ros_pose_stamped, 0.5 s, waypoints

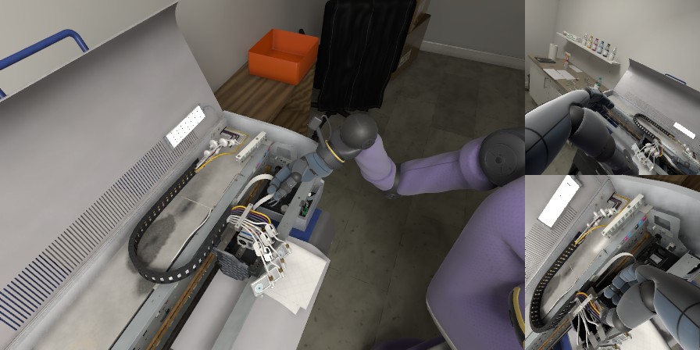R 447 -423 41, 83 44 -33, 9 -70 -71, 17, tips 17 24 106, 26 57 106, 7 57 106. L 394 32 274, 10 -88 -46, -99 -13 4, 83, tips 17 11 104, 26 -92 107, 7 -92 107. Camera 642 16 585, -23 -65 -72, -94 33 0
right_pose: {position: {x: 0.4475, y: -0.4227, z: 0.0410}, orientation: {x: -0.803, y: 0.146, z: -0.454, w: 0.358}}
right_gripper: {position: 0.0174}
right_thumb: {thumb_x: 0.0165, thumb_y: 0.0241, thumb_z: 0.1056}
right_index: {index_x: 0.0263, index_y: 0.0571, index_z: 0.1062}
right_middle: {middle_x: 0.0072, middle_y: 0.0571, middle_z: 0.1062}
left_pose: {position: {x: 0.3944, y: 0.0320, z: 0.2740}, orientation: {x: 0.647, y: -0.556, z: 0.382, w: 0.355}}
left_gripper: {position: 0.0826}
left_thumb: {thumb_x: 0.0167, thumb_y: 0.0108, thumb_z: 0.1042}
left_index: {index_x: 0.0263, index_y: -0.0917, index_z: 0.1066}
left_middle: {middle_x: 0.0072, middle_y: -0.0917, middle_z: 0.1066}

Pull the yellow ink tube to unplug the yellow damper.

right_pose: {position: {x: 0.4543, y: -0.4064, z: 0.0230}, orientation: {x: -0.779, y: 0.203, z: -0.439, w: 0.400}}
right_gripper: {position: 0.0186}
right_thumb: {thumb_x: 0.0165, thumb_y: 0.0236, thumb_z: 0.1057}
right_index: {index_x: 0.0263, index_y: 0.0572, index_z: 0.1062}
right_middle: {middle_x: 0.0072, middle_y: 0.0573, middle_z: 0.1062}
left_pose: {position: {x: 0.3947, y: 0.0320, z: 0.2738}, orientation: {x: 0.647, y: -0.556, z: 0.382, w: 0.355}}
